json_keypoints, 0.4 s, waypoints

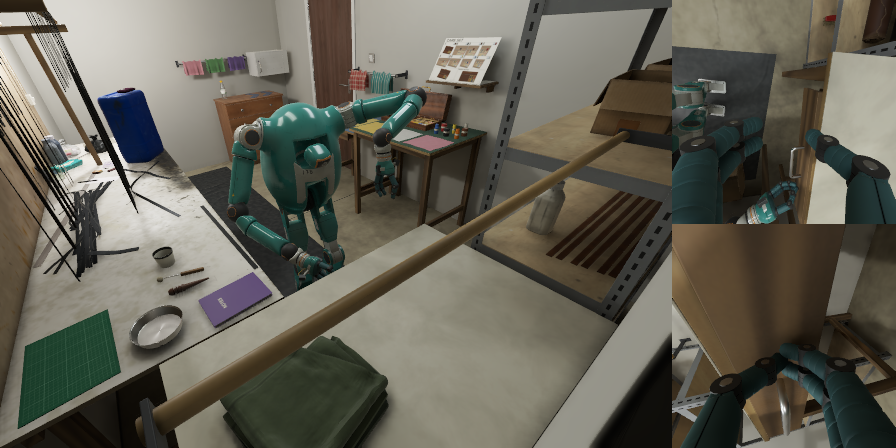R 552 -129 742, 85 48 -21, -21 -5 -98, 0, tips 0 -4 144, 12 4 145, -12 4 146. L 412 200 957, 18 3 -98, 98 13 18, 45, tips 0 32 146, 12 -30 147, -12 -30 147. Base. Camera 1324 -499 1554, -75 37 -54, 47 88 -5
{"right": {"points": [450.4, -186.9, 766.8, 554.5, -128.3, 751.4, 550.3, -129.3, 731.9], "thumb": [0.0, -4.4, 144.2], "index": [11.5, 3.8, 144.9], "middle": [-11.5, 4.2, 146.0]}, "left": {"points": [390.5, 196.7, 1075.2, 443.4, 204.5, 963.0, 379.9, 196.1, 951.3], "thumb": [0.0, 31.8, 145.9], "index": [11.5, -30.4, 146.6], "middle": [-11.5, -30.4, 146.7]}, "base": [0.0, 0.0, 0.000]}

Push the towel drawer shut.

{"right": {"points": [468.8, -186.2, 767.5, 573.0, -127.8, 752.4, 568.8, -128.8, 732.9], "thumb": [0.0, -3.4, 144.3], "index": [11.5, 3.6, 146.2], "middle": [-11.5, 3.7, 145.8]}, "left": {"points": [391.2, 196.6, 1075.0, 444.3, 204.4, 962.8, 380.4, 196.0, 951.1], "thumb": [0.0, 31.6, 145.9], "index": [11.5, -30.3, 146.6], "middle": [-11.5, -30.7, 146.7]}, "base": [-0.2, 0.0, 0.000]}
